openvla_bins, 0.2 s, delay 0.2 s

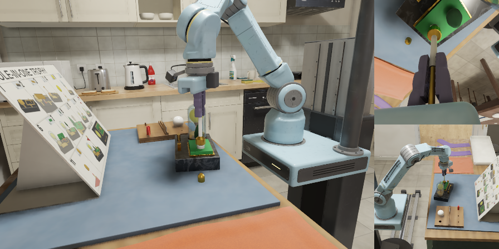R 33 -33 583, 4 96 27, 44 -26 86, 8. Base. Camera 279, -4 -96 -27

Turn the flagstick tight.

128 128 128 129 178 142 0 128 128 128
